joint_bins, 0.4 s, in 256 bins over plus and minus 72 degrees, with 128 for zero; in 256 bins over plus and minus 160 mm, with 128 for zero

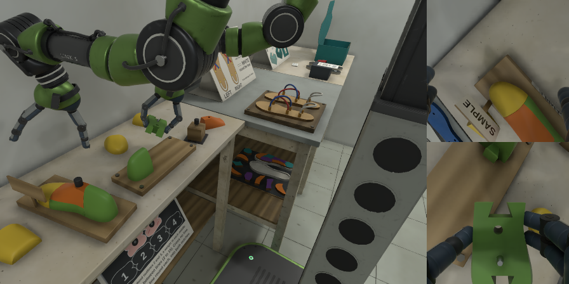R joints -28 17 66 11 -105 -23, 468 73 910, 5 50 -87, 69 61 39, 48, tips 0 -32 144, 12 32 147, -12 34 146. L joints 13 16 77 14 -109 42, 558 335 954, 20 26 -95, -58 -74 -33, 126, tips 0 75 145, 12 -74 147, -12 -74 147. Torso joints 816. Base. Camera -56 574 1312, 45 -71 -54, -83 -56 5

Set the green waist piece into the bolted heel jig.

117 136 114 149 125 182 67 128 128 128 128 128 128 128 128 128 128 128 128 128 128 128 255 128 128 128 128 128 128 128 128 128 128 128 128 128
